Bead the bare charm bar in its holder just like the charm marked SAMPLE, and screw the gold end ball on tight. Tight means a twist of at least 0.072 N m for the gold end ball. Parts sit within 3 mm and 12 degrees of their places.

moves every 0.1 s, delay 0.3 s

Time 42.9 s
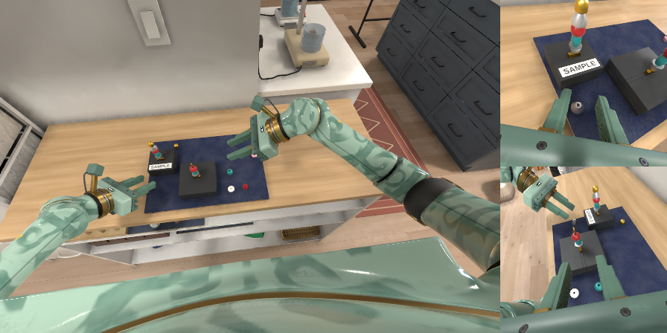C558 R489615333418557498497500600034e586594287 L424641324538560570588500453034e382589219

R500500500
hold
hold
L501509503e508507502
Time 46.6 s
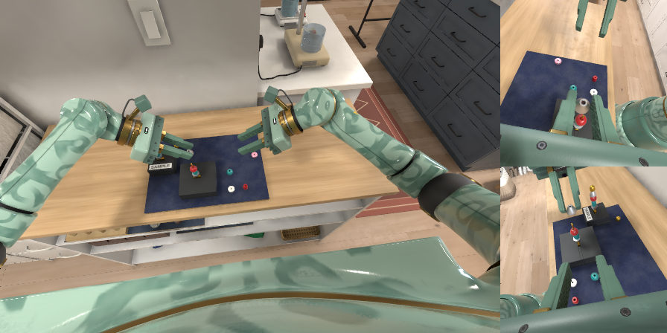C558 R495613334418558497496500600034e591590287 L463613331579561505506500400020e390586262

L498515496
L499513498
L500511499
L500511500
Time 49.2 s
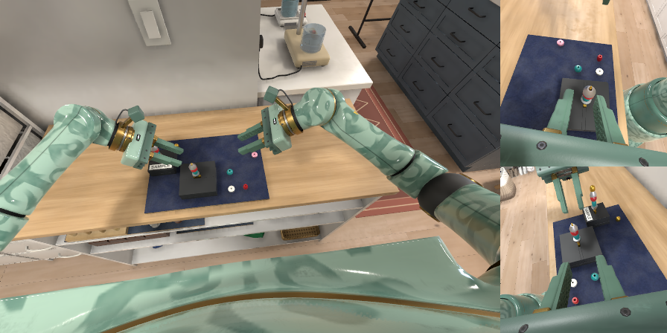C558 R495613334418558497496500600034e592590287 L453619333572569504497509400028e389585261

L480500537510526528500
L481514535508527527500
L483529532506528525500
L487541524504529520500
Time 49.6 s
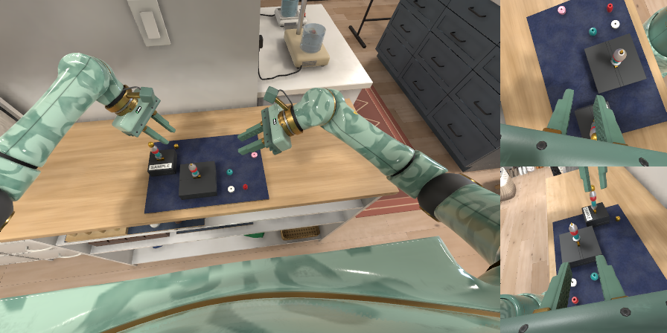C558 R495613334418558497496500600034e591590287 L444616348540592501456520412028e394576278

L491548516503529514500
L493548511502524510500
L495542509502519508500
L497524505501511505500
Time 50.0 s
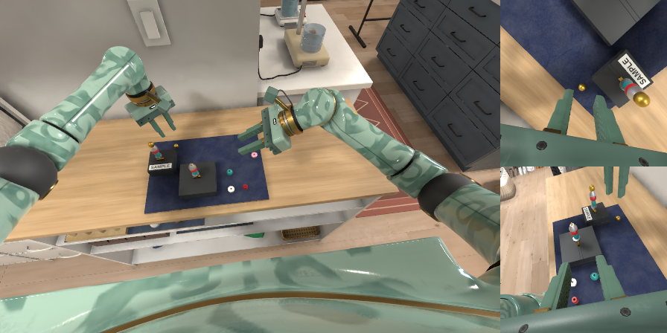C558 R495613334418558497496500600034e591590287 L438629361509600499420507441028e410571291

L500509501
hold
L500501499
L500502499
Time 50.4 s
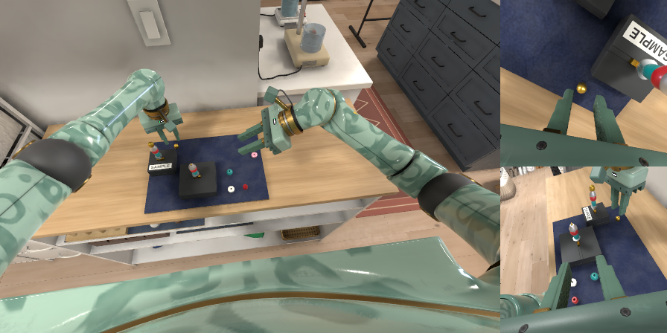C558 R495613334418558497496500600034e591590287 L436643364500600499408499461028e422572295

L502509500
L503516500
L503517500
L502514500501500500500
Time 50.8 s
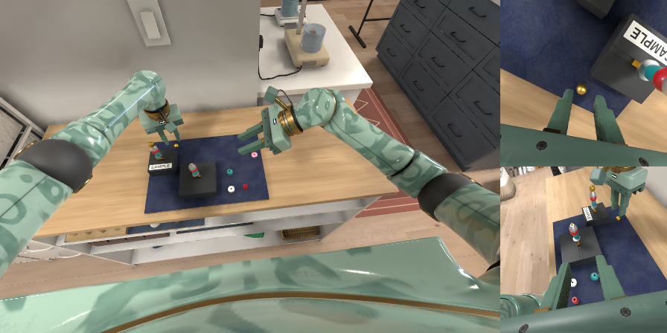C558 R495613334418558497496500600034e591590287 L436644364500600499408500461028e423572295

L501509500
L499505499
L500502499
hold
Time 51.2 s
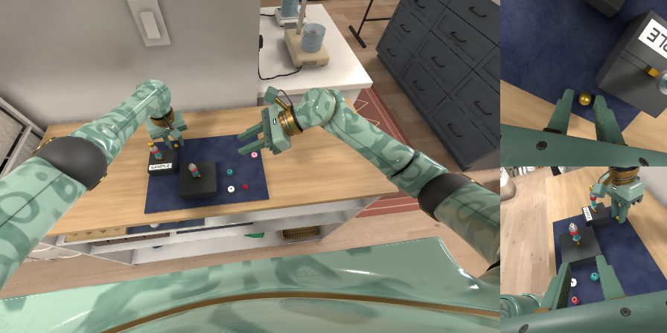C558 R495613334418558497496500600034e591590287 L437651364500600500408500460028e429572296

hold
L500499500
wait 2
L500500500500500500472
hold
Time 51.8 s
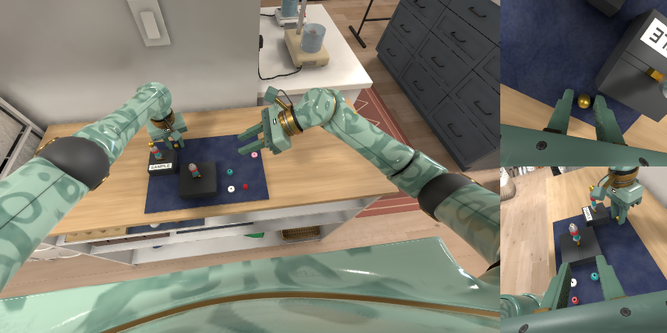C558 R495613334418558497496500600034e591590287 L437652364500600500408500461028e430572296

hold
L500499499
L500497499
L501486498500499500500
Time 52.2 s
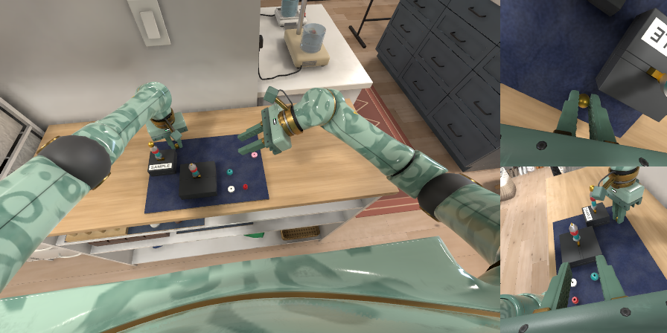C558 R495613334418558497496500600034e591590287 L437652364500600500408500461014e430572296

L504473496500498500500
L509464488500494500500
L515461479500490499500
L518461474499487499500e471503488
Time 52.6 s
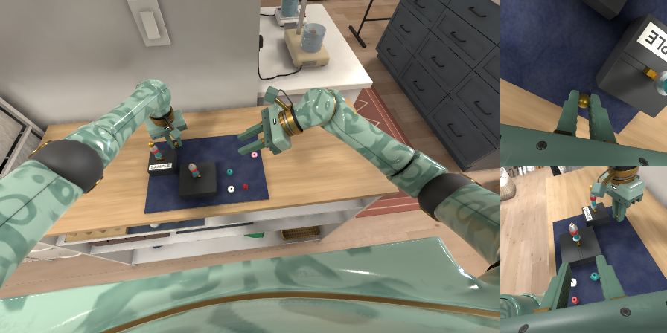C558 R495613334418558497496500600034e591590287 L437648364500600500409500460014e427573295

L519461472499486500500
L522464471499485500500
L524469468499484499500
L526475464499482499500
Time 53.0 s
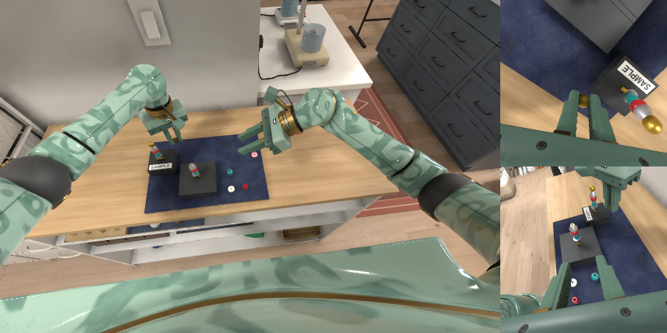C558 R495613334418558497496500600034e591590287 L444631355500600501416500446014e413576289

L527481463499482500500
L525488466498483500500
L521493472499486500500
L513497483499492499500
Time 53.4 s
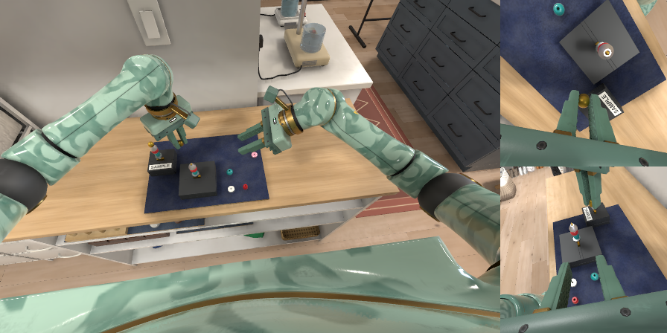C558 R495612334418558497496500600034e591590287 L454619340500600501431501427014e405574287

L505499494499497499500
hold
hold
L500504496
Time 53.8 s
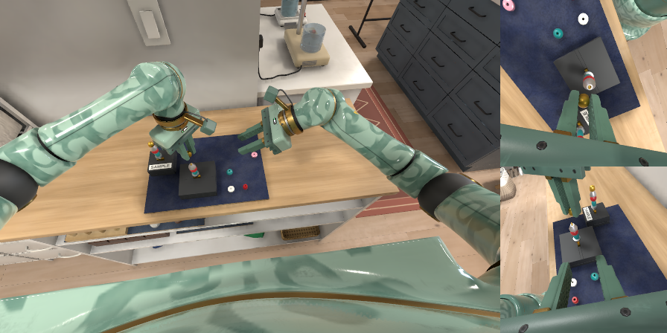C558 R495612334418558497496500600034e591590287 L460617331500600500444500417014e403572287

L499508493
L499511494
L499512496
L500511498
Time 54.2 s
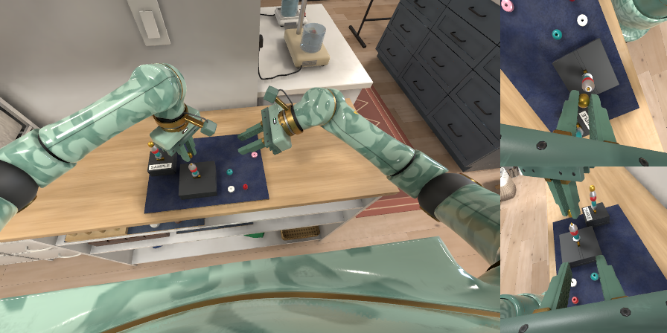C558 R495612334418558497496500600034e591590287 L461618330500600500444500417014e403572287

L500509499
L501506500
L500504500
L500502499
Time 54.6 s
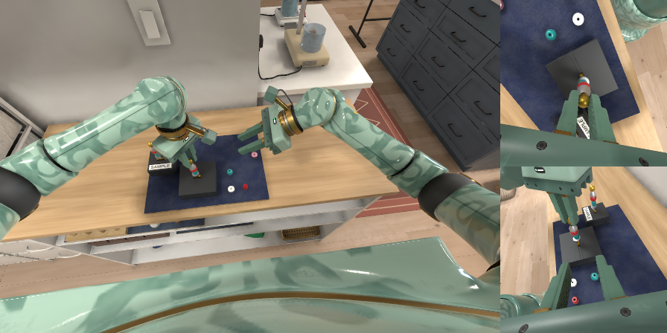C558 R495612334418558497496500600034e591590287 L460623328500600500444500417014e403575284

hold
hold
L500502500500523500500e503506497
L500502500500546500500
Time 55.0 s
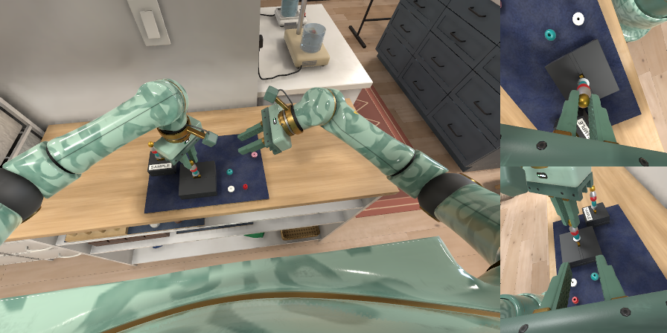C558 R495612334418558497496500600034e591590287 L460624329500600500444500417014e403576284

L500502499500555500500
L500502499500556500500e504508496
L500502500500557500500
L500502500500557500500e505508496
